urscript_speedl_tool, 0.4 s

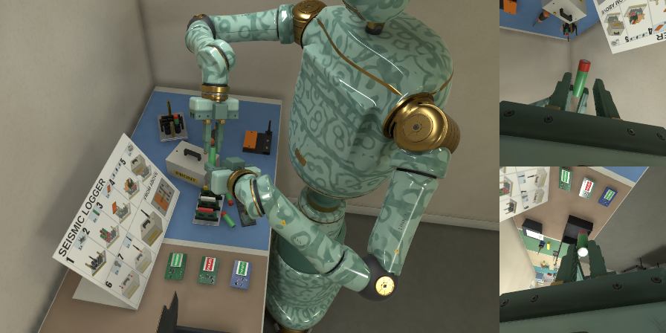R -62 644 624, -3 85 -52, 89 26 37, 17. L -49 663 578, -47 45 76, -88 -26 -39, 34. Base. Camera 1040, 4 75 66, 100 -5 0

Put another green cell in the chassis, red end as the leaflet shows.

speedl(in_tool([0.000, 0.000, 0.000, 0.00, 0.00, 0.00]), a=5) # right
rq_move(230) # right
speedl(in_tool([-0.002, -0.001, -0.039, 0.00, 0.00, 0.00]), a=5) # left
rq_move(175) # left
set_base([0.000, 0.000, 0.000])
